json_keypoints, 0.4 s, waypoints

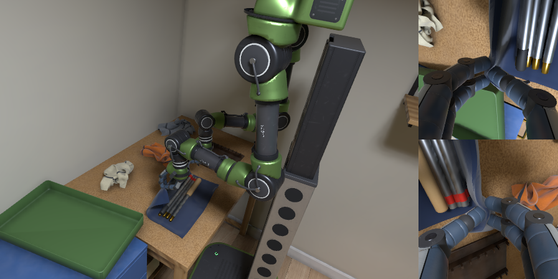R 354 -51 150, 47 -7 -88, 87 -12 47, 0, tips 0 -11 146, 12 5 147, -12 4 147. L 368 169 153, 47 -6 -88, -87 12 -47, 0, tips 0 8 146, 12 -6 147, -12 -5 148. Base. Camera -36 956 939, 25 -81 -52, -92 -37 13
{"right": {"points": [297.7, -42.9, 256.4, 344.9, -49.6, 145.8, 362.4, -52.0, 155.2], "thumb": [0.0, -10.7, 145.7], "index": [11.5, 5.0, 146.7], "middle": [-11.5, 4.2, 147.3]}, "left": {"points": [312.4, 176.3, 258.4, 359.7, 170.2, 147.9, 377.2, 167.9, 157.3], "thumb": [0.0, 8.4, 146.2], "index": [11.5, -6.0, 147.4], "middle": [-11.5, -4.5, 147.6]}, "base": [0.0, 0.0, 0.000]}

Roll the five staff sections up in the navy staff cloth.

{"right": {"points": [290.9, -42.3, 254.4, 338.2, -49.0, 143.8, 355.7, -51.3, 153.2], "thumb": [0.0, 14.3, 132.3], "index": [11.5, -12.8, 137.1], "middle": [-11.5, -15.7, 137.2]}, "left": {"points": [304.4, 177.9, 255.9, 351.7, 171.8, 145.3, 369.2, 169.4, 154.7], "thumb": [0.0, -17.8, 130.8], "index": [11.5, 14.9, 136.4], "middle": [-11.5, 16.1, 135.9]}, "base": [0.5, 0.0, 0.000]}
